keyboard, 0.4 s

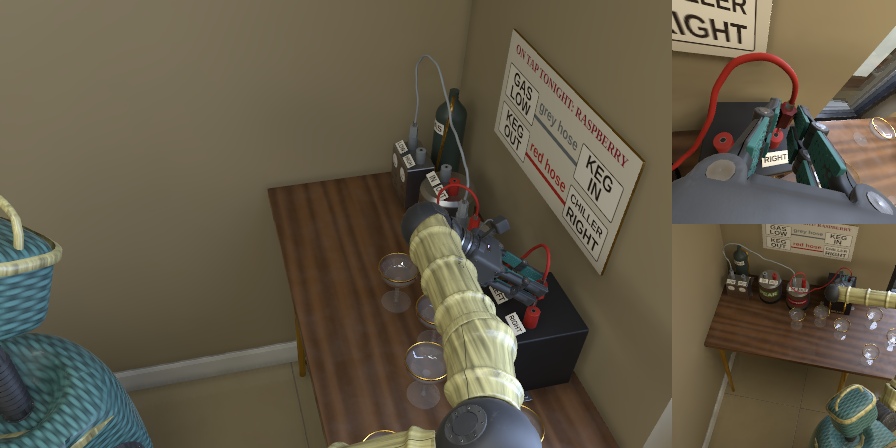R 349 869 816, 85 52 -12, -15 0 -99, 21. Base. Camera 1139, 0 66 75, 100 0 0

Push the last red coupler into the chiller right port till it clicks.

> d2 f12 x21
